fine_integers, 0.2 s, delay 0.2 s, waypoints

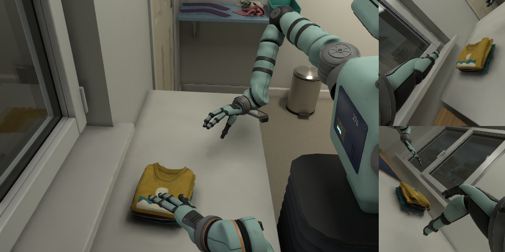R 410 -198 929, 53 48 -70, 52 46 72, 81, tips 13 -10 103, 18 89 104, 3 89 105. L 483 218 966, 29 -24 -93, -71 59 -38, 25, tips 47 -87 62, 22 -120 81, 3 -129 85. Base. Camera 434 647 1542, 6 -81 -58, -100 -8 1
40953,-19819,92854,10719,24056,10213,8060,1298,-1045,10329,1800,8933,10414,347,8927,10512,48256,21819,96632,-12429,26606,-5207,2474,4683,-8720,6222,2225,-11984,8127,326,-12923,8535,0,0,0

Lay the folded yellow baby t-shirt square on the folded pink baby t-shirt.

done
